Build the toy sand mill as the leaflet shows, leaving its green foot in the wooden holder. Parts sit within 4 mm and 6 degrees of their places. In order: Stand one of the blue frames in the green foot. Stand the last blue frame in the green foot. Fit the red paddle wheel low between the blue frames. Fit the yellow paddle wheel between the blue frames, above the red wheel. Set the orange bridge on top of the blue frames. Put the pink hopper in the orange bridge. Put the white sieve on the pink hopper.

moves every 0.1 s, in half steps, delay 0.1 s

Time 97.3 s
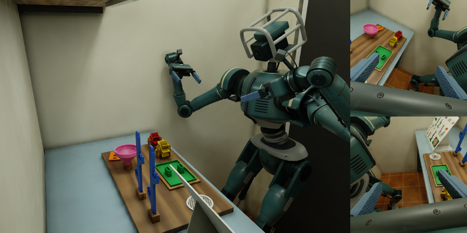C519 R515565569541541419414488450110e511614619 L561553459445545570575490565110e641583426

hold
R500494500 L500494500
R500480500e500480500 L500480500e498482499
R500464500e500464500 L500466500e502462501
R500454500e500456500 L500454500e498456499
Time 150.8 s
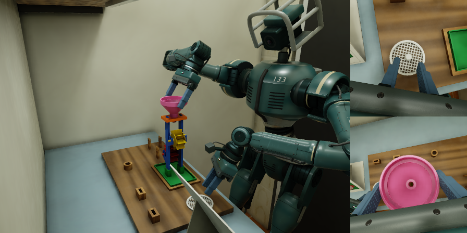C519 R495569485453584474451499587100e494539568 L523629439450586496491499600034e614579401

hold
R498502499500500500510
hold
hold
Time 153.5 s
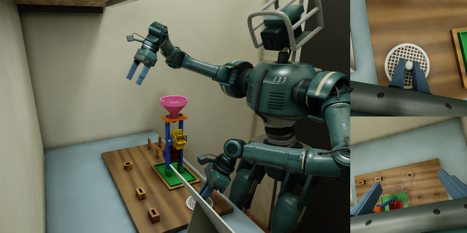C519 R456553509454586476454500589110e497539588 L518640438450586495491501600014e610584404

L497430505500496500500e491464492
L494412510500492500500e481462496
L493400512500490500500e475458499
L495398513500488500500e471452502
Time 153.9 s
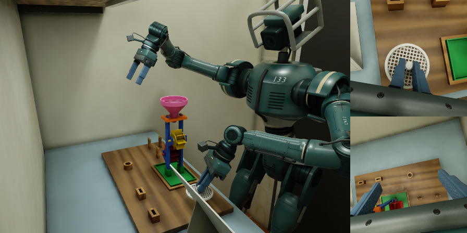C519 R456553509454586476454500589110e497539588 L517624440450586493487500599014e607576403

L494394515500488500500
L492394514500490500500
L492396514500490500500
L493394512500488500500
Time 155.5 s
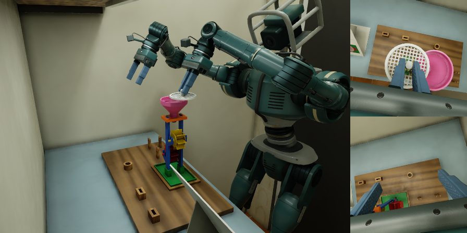C519 R456553509454586476454500589110e497538588 L502554472455587478458501591014e575532432

L474514556
L486518531
L496514511500500500500
hold
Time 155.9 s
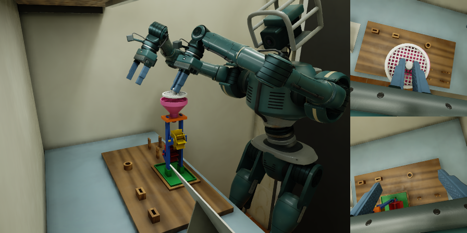C519 R456553509454586476454500589110e497538588 L496557484455586477455500589014e568531443

hold
L500500500
hold
L498504499
L496508500
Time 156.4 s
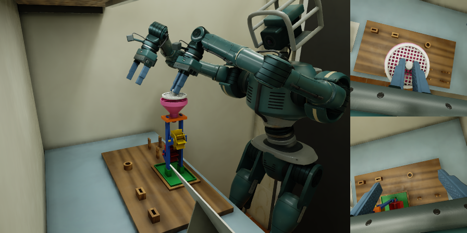C519 R456553509454586476454500589110e497538588 L496558485455586477455500589014e568532444

L496514500
L498520499501500498500
L500522500
L500520500
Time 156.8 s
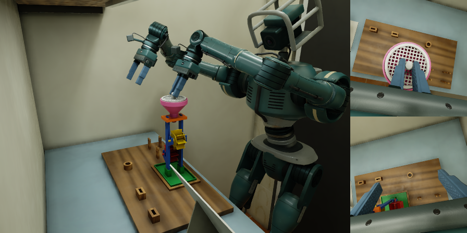C519 R456553509454586476454500589110e497538588 L495561485456587478455500589014e567534443

L502512501
hold
L500502500
hold
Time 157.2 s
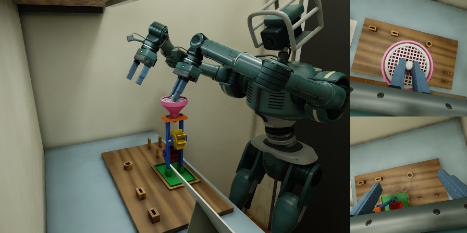C519 R456553509454586476454500589110e497538588 L495563485455587477455500589014e567534443

L500502500500500500516
L500502500
hold
hold
hold
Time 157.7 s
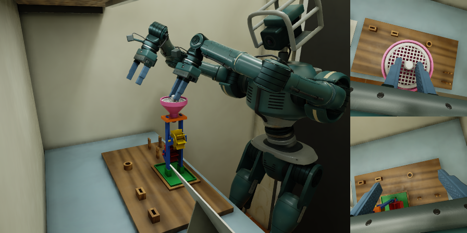C519 R456553509454586476454500589110e497538588 L495563485455587477455500589030e567534443

hold
L509482505
L519464507
L532444498500504500500
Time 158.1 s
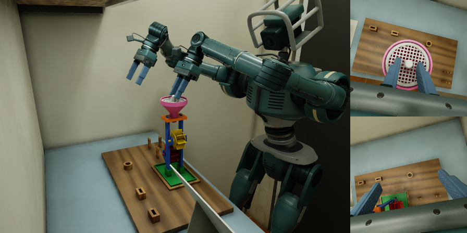C519 R456553509454586476454500589110e497538588 L496561485455587477455500589030e567534443

L539434481500510500500
L540438452500518500500
L536448428500524500500
L532458419500524500500
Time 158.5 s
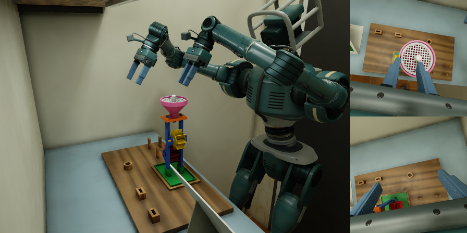C519 R456553509454586476454500589110e497538588 L505547479453586482464500593030e573528437

L529464427500522500500
L522472443500518500500
L515482463500512500500
L506490482
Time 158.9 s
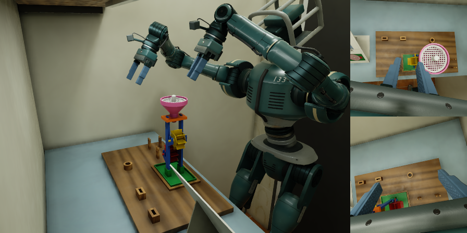C519 R456553509454586476454500589110e497538588 L511540463450586490480500598030e584529423

hold
L500500500498500499500
hold
hold
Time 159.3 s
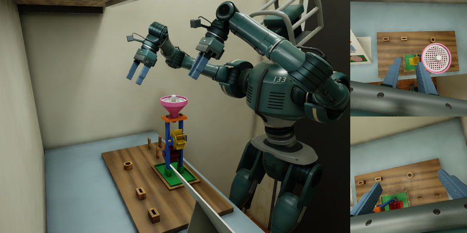C519 R456553509454586476454500589110e497538588 L511539463451586490480500598030e584529422

hold
hold
hold
hold
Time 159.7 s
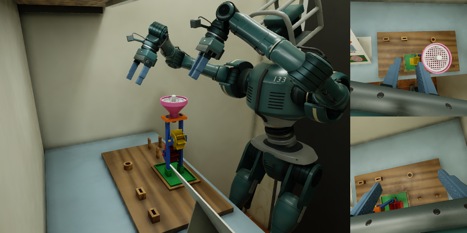C519 R456553509454586476454500589110e497538588 L511539463451586490480500598030e584529423

hold
hold
hold
hold
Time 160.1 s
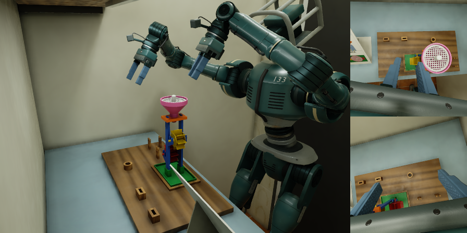C519 R456553509454586476454500589110e497538588 L511539463451586490480500598030e584529423

done
